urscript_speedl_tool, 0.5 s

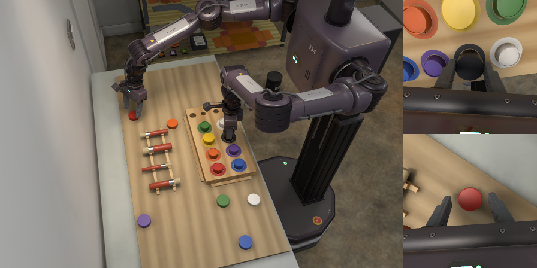R -280 1150 1035, -17 96 -21, -77 0 64, 61. L 110 1124 906, 1 100 -1, 2 1 100, 44. Base. Camera 1204, 0 78 62, 100 0 0

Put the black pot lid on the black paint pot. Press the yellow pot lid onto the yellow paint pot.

speedl(in_tool([0.000, 0.000, 0.000, 0.00, 0.00, 0.00]), a=5) # right
rq_move(113) # right
speedl(in_tool([-0.003, -0.002, 0.017, 0.00, 0.00, 0.00]), a=5) # left
rq_move(175) # left
set_base([0.000, 0.000, 0.000])
